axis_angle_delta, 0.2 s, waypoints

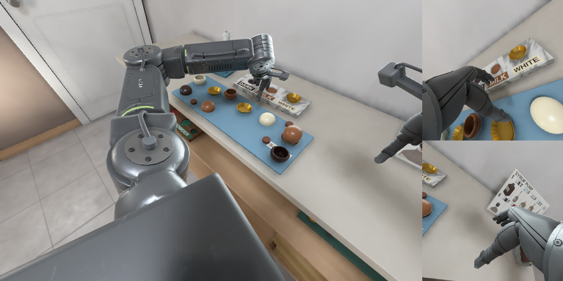R 468 74 206, 0 0 -100, 100 0 0, 81, tips 13 -10 103, 18 89 104, 3 90 105, -11 90 102, -24 88 86. L 507 454 78, 2 0 -100, -84 -54 -2, 74, tips 13 4 105, 20 -83 105, 5 -83 105, -8 -34 56, -18 -33 50. Base. Camera 89 70 444, 30 56 -77, 88 -47 0

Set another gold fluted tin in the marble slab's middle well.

right position: 0.0 0.0 0.0; rotation: 0.19 -0.97 -0.17 0.1
left position: -5.2 1.3 -2.0; rotation: -0.34 0.94 -0.03 0.7; gripper: 7.4; thumb: 0.0 0.0 0.0; index: 0.0 0.0 0.0; ring: 0.0 0.0 0.0; little: 0.0 0.0 -0.1
base: 0.0 0.0 0.0
